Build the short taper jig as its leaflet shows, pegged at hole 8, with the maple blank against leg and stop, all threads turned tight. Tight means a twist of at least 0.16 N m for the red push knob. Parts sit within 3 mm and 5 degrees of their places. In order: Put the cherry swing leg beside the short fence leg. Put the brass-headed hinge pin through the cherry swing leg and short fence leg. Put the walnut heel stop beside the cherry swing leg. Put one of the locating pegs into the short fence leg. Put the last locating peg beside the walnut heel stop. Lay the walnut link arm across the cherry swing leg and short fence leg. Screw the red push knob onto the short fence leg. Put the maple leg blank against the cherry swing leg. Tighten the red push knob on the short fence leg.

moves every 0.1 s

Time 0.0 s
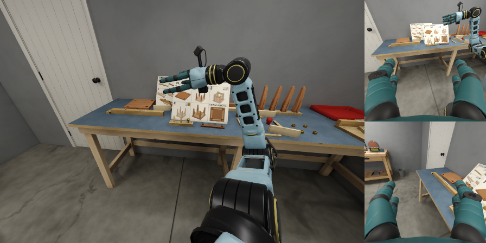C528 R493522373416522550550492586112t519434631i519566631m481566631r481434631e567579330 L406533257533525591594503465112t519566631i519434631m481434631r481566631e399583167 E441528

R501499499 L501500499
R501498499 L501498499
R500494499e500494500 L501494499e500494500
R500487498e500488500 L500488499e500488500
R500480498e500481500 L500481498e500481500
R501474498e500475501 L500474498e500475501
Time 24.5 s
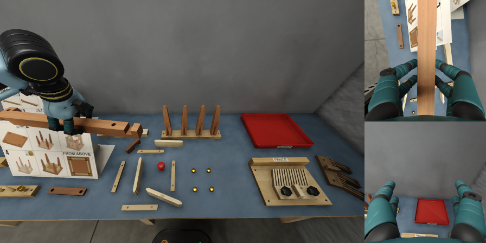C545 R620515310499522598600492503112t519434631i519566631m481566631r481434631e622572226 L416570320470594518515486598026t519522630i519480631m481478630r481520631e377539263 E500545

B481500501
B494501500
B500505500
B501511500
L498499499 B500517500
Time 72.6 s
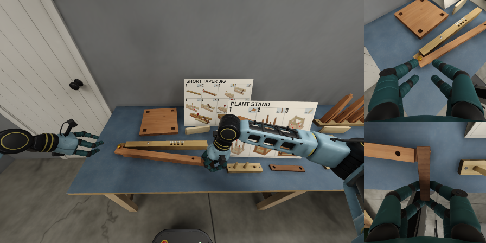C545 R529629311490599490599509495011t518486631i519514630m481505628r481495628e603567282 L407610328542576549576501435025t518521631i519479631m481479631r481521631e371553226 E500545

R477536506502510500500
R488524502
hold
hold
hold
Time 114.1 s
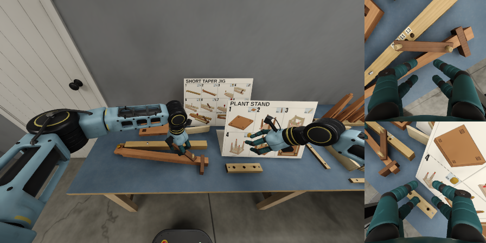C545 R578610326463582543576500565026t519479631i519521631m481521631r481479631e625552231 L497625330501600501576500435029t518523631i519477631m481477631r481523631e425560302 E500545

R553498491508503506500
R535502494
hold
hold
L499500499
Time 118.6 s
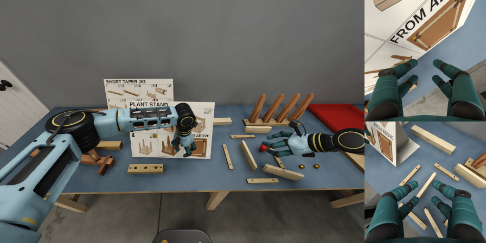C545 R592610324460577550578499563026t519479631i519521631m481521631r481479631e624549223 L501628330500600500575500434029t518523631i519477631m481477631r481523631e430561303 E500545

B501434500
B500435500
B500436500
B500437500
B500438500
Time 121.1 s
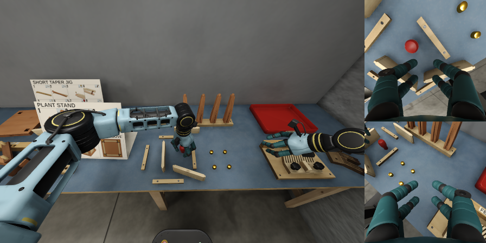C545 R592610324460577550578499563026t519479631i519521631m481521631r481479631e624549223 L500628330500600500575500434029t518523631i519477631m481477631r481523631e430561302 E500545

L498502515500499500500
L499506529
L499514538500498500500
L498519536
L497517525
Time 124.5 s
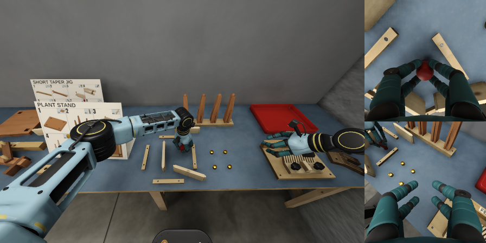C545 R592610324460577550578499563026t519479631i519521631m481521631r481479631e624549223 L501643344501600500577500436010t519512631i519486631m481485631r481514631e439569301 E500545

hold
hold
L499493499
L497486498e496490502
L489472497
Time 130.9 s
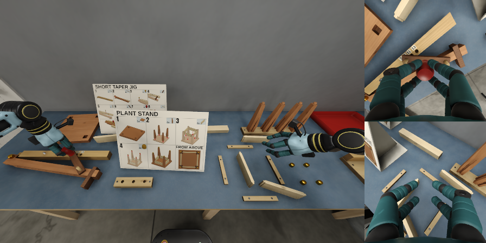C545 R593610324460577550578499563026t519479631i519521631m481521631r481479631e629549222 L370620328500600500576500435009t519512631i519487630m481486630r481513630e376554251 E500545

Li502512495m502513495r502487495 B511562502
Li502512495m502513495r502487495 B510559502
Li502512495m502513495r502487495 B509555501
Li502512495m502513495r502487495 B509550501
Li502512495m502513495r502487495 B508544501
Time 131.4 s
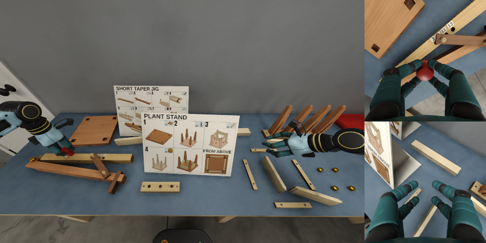C545 R593610324460577550578499563026t519479631i519521631m481521631r481479631e628549222 L371620328500600500576500435009t519512631i519487630m481486630r481513630e375554252 E500545

Li502512496m502513495r502487495 B507539501
Li502512496m502513495r502487495 B506533500
Li502512495m502514495r502488495 B505527500
Li502513495m502514495r502488495 B503520501
Li502513495m502514495r502488495 B502513501
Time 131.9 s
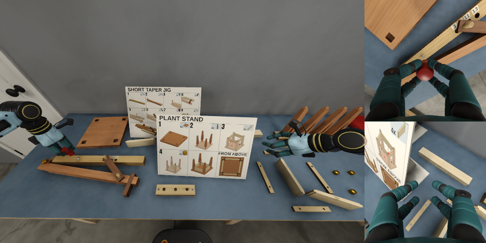C545 R593610324460577550578499563026t519479631i519521631m481521631r481479631e626549222 L371620328500600500576500435009t519512631i519487631m481486631r481513630e374554252 E500545

Li502513495m502514495r502488495
Li502512495m502514495r502488495
Li502512495m502514495r502488495
Li502512494m502514494r502488494
Li502513495m502514494r502488495
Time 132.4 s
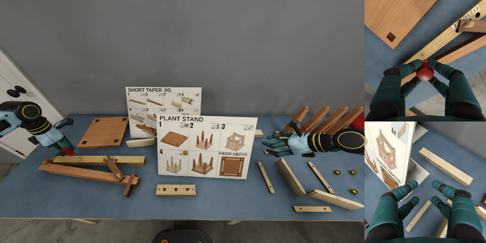C545 R592610324460577550578499563026t519479631i519521631m481521631r481479631e624549223 L370619328500600500576500435009t519512631i519487630m481486631r481513630e372554252 E500545

Li502512495m503514494r502487495
Li503512495m503513494r502487494
Li503512495m503514494r502487494
Li503512495m503513494r503487494
Li503512495m503514495r503488495
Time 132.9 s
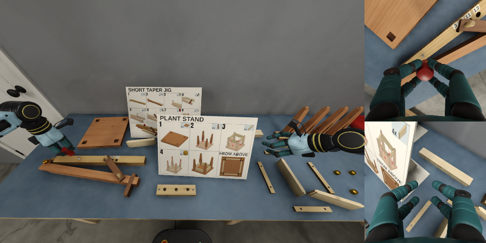C545 R592610324460577550578499563026t519479631i519521631m481521631r481479631e625549223 L370619328500600500576500435009t519512631i519487630m481486631r481513630e372555252 E500545

Li503512495m503514495r503488495
Li503512495m503514495r503488495
Li503512495m503514494r503488495
Li503512495m503514494r503488495
R500499499t500504500i500496500m500496500r500504500 Li503512495m503514494r503488495
R493488497500499500500t500510500i500495500m500494500r500505500 Li503512495m503514494r503488495
R484475495500498500500t500505500i500495500r500505500 Li503512495m503514494r503488495
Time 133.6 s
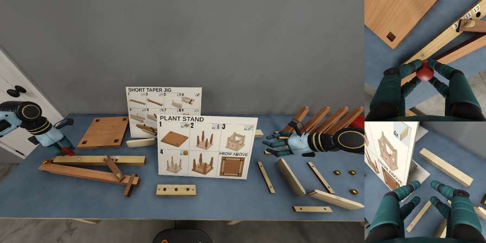C545 R591608324460577550577499563016t519485631i519518631m481517631r481483631e625549223 L370619328500600500576500435009t519512631i519487630m481486631r481513630e372554252 E500545

R467469491500497500500t500505500i500495500m500494500r500505500 Li503512495m503514494r503488495
R449471487499496499500t500503500i500495500m500495500r500505500 Li503512495m503514494r503488495
R436480483499495499500t500502499i500497499m500497499r500503499 Li503512495m503514494r503488495
R429489482499495500500t500507497i500489496m500489496r500511496 Li503512495m503514494r503488495
R426498487499494500500t500502499i500497499m500497499r500503499 Li503512495m503514494r503488495
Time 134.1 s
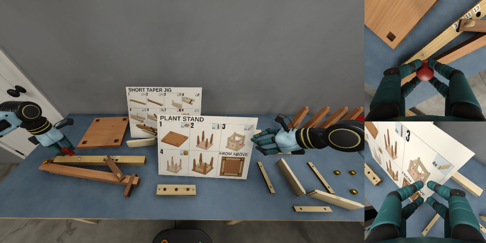C545 R570600320458578547574499567001t519491629i519509629m481508630r481491629e625549224 L370619328500600500576500435009t519512631i519487630m481486631r481513630e372555252 E500545

R425503494499493500500t500505498i500492497m500492497r500508497 Li503512495m503514494r503488495
R424506501499493500500t500508497i500489495m500488494r500512495 Li503512495m503514494r503488495
R424507505500493500500t500497502i500503502m500504502r500497502 Li503512495m503514494r503488495
R423507503500493500500 Li503512495m503514494r503488495
R423507499500493500500e480523572 Li503512495m503514494r503488495
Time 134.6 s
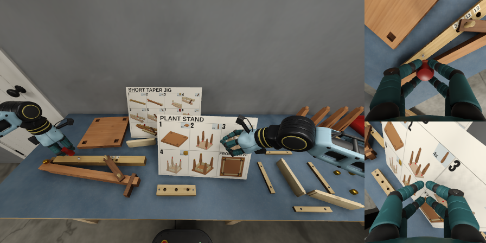C545 R541602321455579541567499574003t519490631i519509630m481509631r481491631e624556245 L370619328500600500576500435009t519512631i519487630m481486631r481513630e372554252 E500545

R423507493500494500500e474521570 Li503512495m503514494r503488495
R424507487500494500500 Li503512495m503514494r503488495
R426507480500494499500r500499500 Li503512495m503514494r503488495
R428508475499493499500 Li503512495m503514494r503488495
R429508473499493499500e452520556 Li503512495m503514494r503488495
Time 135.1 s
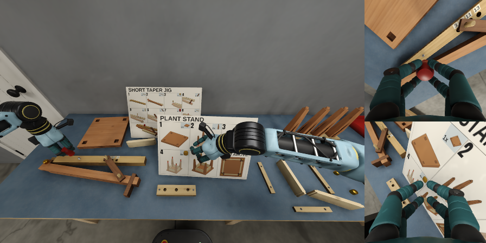C545 R511606315453580537561499580005t519489631i519510631m481511631r481489631e613564271 L370620328500600500576500435009t519512631i519487630m481486631r481513630e372554252 E500545

R429509474499493500500e446519552 Li503512495m503514494r503488495
R428509483500493500500e438516549 Li503512495m503514494r503488495
R427509494500493500500e432513544 Li503512495m503514494r503488495
R426509505500493499500e429510538 Li503512495m503514494r503488495
R426510513500493499500e428508531 Li503512495m503514494r503488495
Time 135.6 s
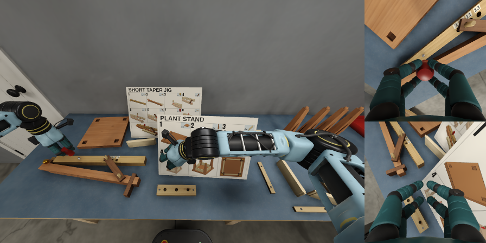C545 R483610312451581531553500585005t519489631i519510631m481511631r481489631e589570291 L370620328500600500576500435009t519512631i519487630m481486631r481513630e373555252 E500545

R427510519500494500500e430507523 Li503512495m503514494r503488495
R429511523500494500500e430504517 Li503512495m503514494r503488495
R430513525500494500500e432504510 Li503512495m503514494r503488495
R432517527500495500500e432504504 Li503512495m503514494r503488495
R435525526500496500500e432506498 Li503512495m503514494r503488495
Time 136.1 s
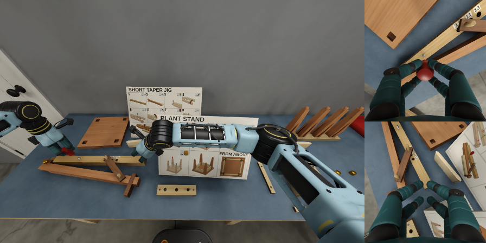C545 R455615322450582526546500589005t519489631i519510631m481511631r481489631e561572299 L371619328500600500576500435009t519512631i519487630m481486631r481513630e373554251 E500545

R440533525e435510491 Li503512495m503514494r503488495
R453540520501498501500e446513488 Li503512495m503514494r503488495
R469544514e462517486 Li503512495m503514494r503488495
R484535508e477512490 Li503512495m503514494r503488495
R495522504e489509494 Li503512495m503514494r503488495
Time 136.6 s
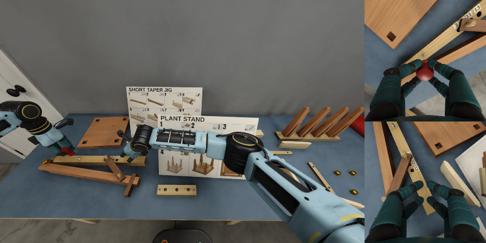C545 R439630328449582525544500590005t519489631i519510631m481511631r481489631e542577295 L371619328500600500576500435009t519512631i519487630m481486631r481513630e373554251 E500545

R500510502 Li503512495m503514494r503488495
Li503512495m503514494r503488495
Li503512495m503514494r503488495
Li503512495m503514494r503488495
Li503512495m503514494r503488495
Li503512495m503514494r503488495
R502499499 Li503512495m503514494r503488495
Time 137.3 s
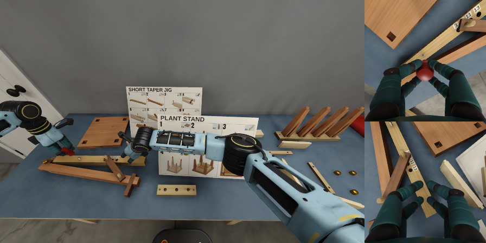C545 R439631329449582525544500590005t519489631i519510631m481511631r481489631e541578295 L371619328500600500576500435009t519512631i519487630m481486631r481513630e373554251 E500545

R503499499 Li503512495m503514494r503488495
R504499499 Li503512495m503514494r503488495
Li503512495m503514494r503488495
Li503512495m503514494r503488495
Li503512495m503514494r503488495
Li503512495m503514494r503488495
Li503512495m503514494r503488495
R501500499 L501500499i503512495m503514494r503488495
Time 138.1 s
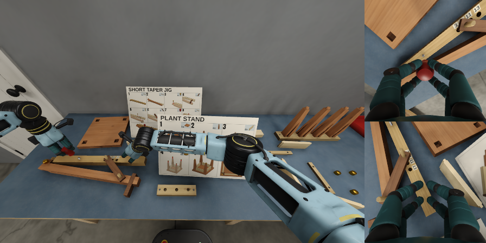C545 R439631329449582525544500590005t519489631i519510631m481511631r481489631e542578295 L371619328500600500576500435009t519512631i519487630m481486631r481513630e373554251 E500545

R500505499 L500508500i503512495m503514494r503488495
R500511499 L499518502i503512495m503514494r503488495
R499516499 L499525503i503512495m503514494r503488495
R499517499 L499527503i503512495m503514494r503488495
R500515499 L500522502501500500500i503512495m503514494r503488495
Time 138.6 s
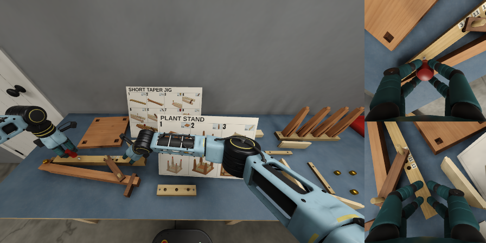C545 R439636329449582525544500590005t519489631i519510631m481511631r481489631e540580294 L370626329500600499576500435009t519512631i519487630m481486631r481513630e374556253 E500545

R501511499 L500515501i503512495m503514494r503488495
R501508499 L500508499i503512495m503514494r503488495
R501507498 Li503512495m503514494r503488495
L501501499i503512495m503514493r503488495
Li503512495m503514493r503488495
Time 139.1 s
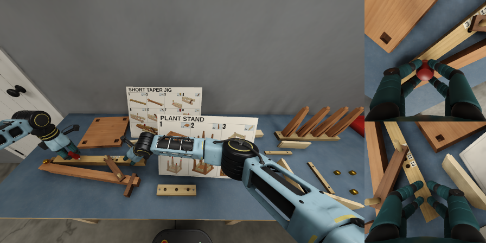C545 R438638329448582526544500590005t519489631i519510631m481511631r481490631e539581293 L370630329500600500576500435009t519512631i519487630m481486631r481513630e374557255 E500545

Li503512495m503514494r503488495
Li503512495m503514494r503488495
Rr500499501 Li503512495m503514494r503488495
Li503512495m503514494r503488495
Li503512495m503514494r503488495
Rr500498501 L501500500i503512495m503514494r503488495
L502501500i503512495m503514494r503488495
Rm500499501 L502503500i503512495m503514494r503488495
L502503500i503512495m503514494r503488495
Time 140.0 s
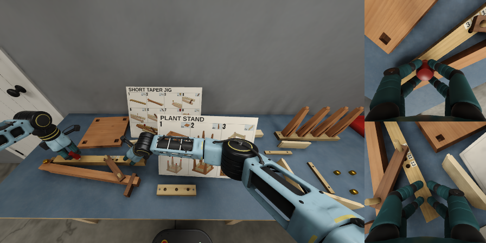C545 R438638329449582526544500590005t519489631i519510631m481511631r481490631e539581293 L370631330500600500576500435009t519512631i519487630m481486630r481513630e374557255 E500545

L501504500i503512495m503514494r503488495
Rr500497501 L501504500i503512495m503514494r503488495
Li503512495m503514494r503488495
Li503512495m503514494r503488495
Li503512495m503514494r503488495
Li503512495m503514494r503488495
Rr500497502 Li503512495m503514494r503488495
Li503512495m503514494r503488495
Li503512495m503514494r503488495
L500501499i503512495m503514494r503488495
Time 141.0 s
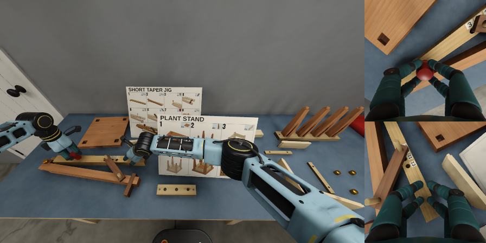C545 R438638329449582526544499590005t519489631i519510631m481511631r481490631e539581293 L370632330500600500576500435009t519512631i519487630m481486630r481513630e374557256 E500545

L500502499i503512495m503514494r503488495
L500503499i503512495m503514494r503488495
L501503499500502500500i503512495m503514494r503488495
L501503499499519500500i503512495m503514494r503488495
Rm500499500r500496501 L501503499499540500500i503512495m503514494r503488495
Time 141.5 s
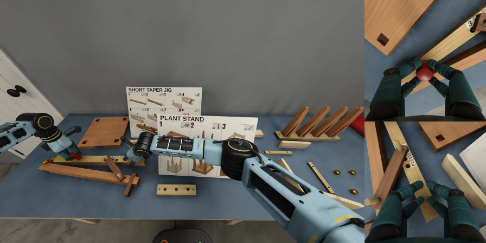C545 R438638329448582526544500590005t519489631i519510631m481511631r481490631e539581293 L370633330500600500573500432009t519512631i519487630m481486630r481513630e374557256 E500545

L501503500499557500500i504512495m503514494r503488495
L501503499500566500500i504512495m503514494r504488495
R501506499 L501503499500570500500i504512495m503514494r504488495
L501503500500572500500i504512495m504514494r504488495e500498502
L501503500500572500500i504512495m504514494r504488495
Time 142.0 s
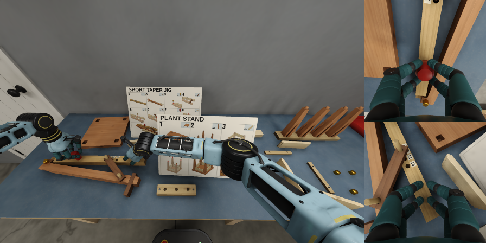C545 R438638330448582526544499590005t519489631i519510631m481511631r481489631e539581293 L370633330500600500499500400008t519511630i519487630m481486630r481513630e374558256 E500545

Rr500496502 L501503500500572500500i504512495m504514494r504488495
L501503500500572500500i504512495m504514494r504488495
L501503500500572500500i504512495m504514495r504488495
L501503500500572501500i504512495m504514495r504488495
Rr500495502 L501503500500572501500i504512496m504514495r504488495
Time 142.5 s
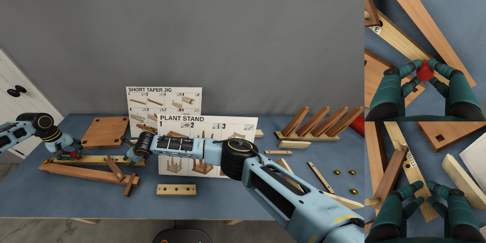C545 R438638330448582526544499590005t519489631i519510631m481511631r481489631e539581294 L370633330500600500418500443008t519512631i519487630m481486630r481513630e374557256 E500545

L502503500500572500500i504512496m504514495r504488495
L502503500499572500500i504511496m504513495r504488495
L502503500499572500500i504511495m504513494r504487495
L502503500500572500500i504511495m504513494r504487495e500497502
L502503500500571500500i504511496m504513495r504487495
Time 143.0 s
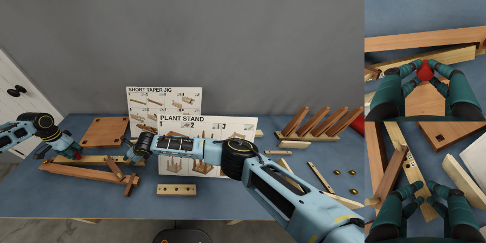C545 R438638330448582526544500590005t519489631i519510631m481511631r481489631e539581294 L370633330500600500406500535008t519512631i519487630m481487630r481514630e374558257 E500545

L502502499500571500500i504511496m504513495r504487495
L502502499500572500500i504511496m504512495r504487495
L502502499500570500500i504511496m504513495r504487495
Rr500494502 L502502499500553500500i504511495m504513495r504487495
L502502499500532500500i504511495m504513495r504487495
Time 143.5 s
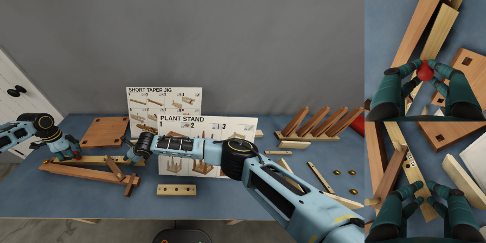C545 R438638330449582526544500590005t519489631i519510631m481511631r481489631e539581293 L370633330500600500470500595008t519512631i519487630m481487630r481514630e374557256 E500545

Li504511495m504513495r504487495
Li504511496m504513495r504487495
Rm500501500 Li504511496m504513495r504487495
Rm500501500 Li504511496m504513495r504487495
Lt499493497i503509496m503510496r503490496
Lt500497499i501503499m501504499r501496499
Lt500501500i500499500m500499500r500501500
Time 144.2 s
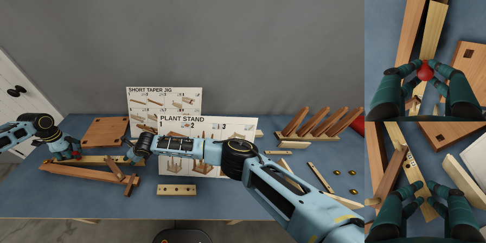C545 R438638329448582525544500590005t519489631i519510631m481511631r481490631e539581293 L370633330500600500482500598009t519512631i519487630m481486630r481514630e374557256 E500545

Lt500503500i500497500m500497500r500503500
Rm500500501 Lt499504500i500496500m500496500r500504500
L501502500
Rr500493503
Rm500500501 L501500500m500500499r500499500
L501499500500498500500m500501500
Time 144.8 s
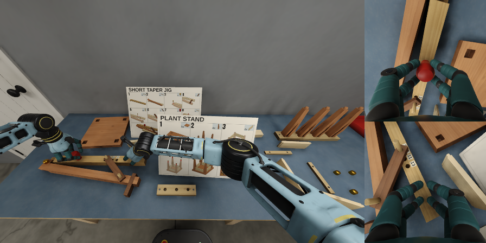C545 R438638329448582526544500590005t519489631i519510631m481511631r481489631e539581293 L370634330500600500483500598018t519517631i519482630m481483630r481518631e374558256 E500545

L501499499500480500500
L501499499500458500500
L501500499500440500500
L501500499500431500500
L500500499500428500500i500501500
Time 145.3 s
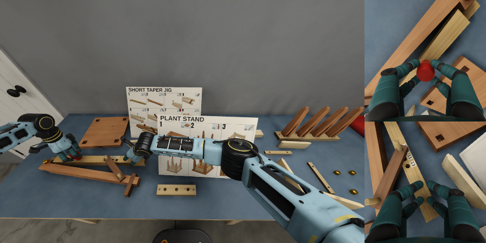C545 R438638329448582526544500590005t519489631i519510631m481511631r481489631e539581293 L370634330500600500435500576019t518518631i519482630m481483630r481517631e374558256 E500545

L501499500500427500500
L500499500500426500500
L501500499500426500500e500498503
L501500499500426500500
L501500499500426500500
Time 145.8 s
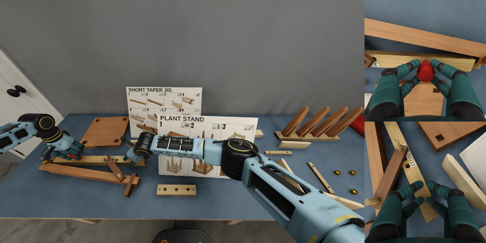C545 R438638329448582526544500590005t519489631i519510631m481511631r481489631e539581293 L370634330500600500401500488018t518517631i519483630m481483630r481517631e374558256 E500545

L500500499500425500500t501499500
Rm500501500 L500499500500425500500r500500499
L501499500500425500500
L501499499500426500500
Rm500501501 L501500499500426500500t499500500
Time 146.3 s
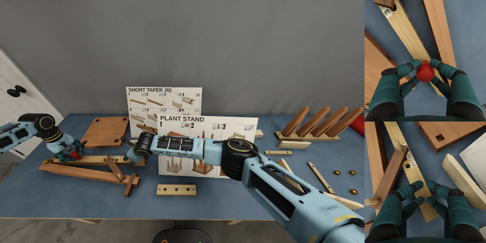C545 R438638329448582525544500590005t519489631i519510631m481511631r481490631e539581293 L370634330500600500457500410017t519516631i519483630m481483631r481517630e374558256 E500545

Rr500492503 L501500499501426500500
L501500499500426500500e500498501
L501499500500426500500
L500499500500426500500m500501499
L500499500500426501500r500500501
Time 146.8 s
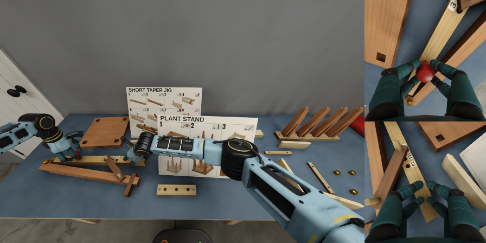C545 R438638329448582525544500590005t519489631i519510631m481511631r481489631e539581293 L370634330500600500553500415017t518516631i519483630m481482631r481517630e374558256 E500545

L501500499500426501500
L501500499501426501500
L501499499501426500500
L501499499501425500500m500501500
Rr500492503 L500499499500425500500
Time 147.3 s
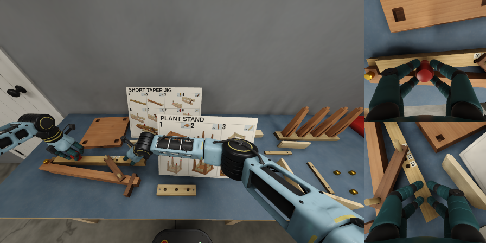C545 R438638329448582525544500590005t519489631i519510631m481511631r481489631e539581293 L370634330500600500600500498017t518517631i519483630m481483630r481518631e374558256 E500545

L500499500500425500500e500498502
L501500499500426500500
Rr500491503 L501500500500428500500
L501500499500446500500
L501500499500467500500
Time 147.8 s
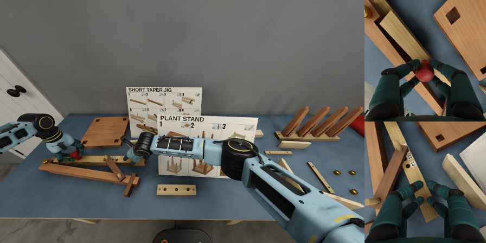C545 R438638329448582525544500590005t519489631i519510631m481511631r481489631e539581293 L370634330500600500559500581018t518517631i519483631m481483630r481518631e374558256 E500545

hold
Li500499500m500502501r500496500
Lm500503501
Lr500496500
Li500499500m500504500r500496500
